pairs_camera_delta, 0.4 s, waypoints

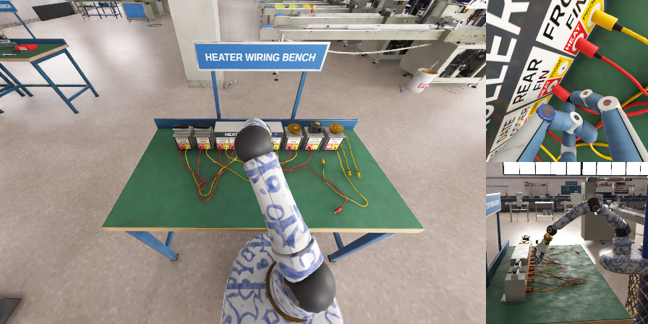R 90 -73 948, 2 22 98, 0 98 -22, 19, tips 0 28 102, 9 9 145, -8 9 145. Base. Head 0 49. Camera 712, 0 -66 -75

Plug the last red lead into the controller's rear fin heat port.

position x=+0 y=-15 z=+8 rotation rx=+0.6 ry=-0.4 rz=-0.4 grip=-12 thumb thumb_x=+0 thumb_y=+1 thumb_z=+0 index index_x=-7 index_y=-4 index_z=-3 middle middle_x=+7 middle_y=-5 middle_z=-4 | base forward=+0 left=+0 turn_left=+0.0
